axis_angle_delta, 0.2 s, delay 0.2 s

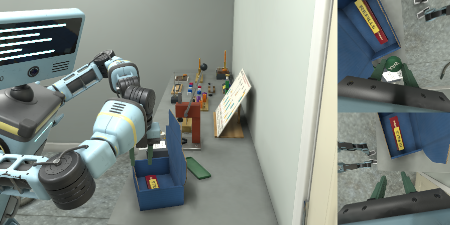R 491 -114 212, -4 18 -98, 99 13 -2, 40. L 459 160 178, 7 16 -98, -87 50 2, 44. Base. Camera 575 -1068 687, 0 95 -32, 100 -1 -2

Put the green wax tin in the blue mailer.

right position: 0.0 -0.1 0.0; rotation: 0.28 -0.94 -0.18 0.1
left position: 0.0 -0.1 0.0; rotation: 0.95 -0.25 -0.19 0.1; gripper: 3.8
base: -1.4 -2.9 9.6
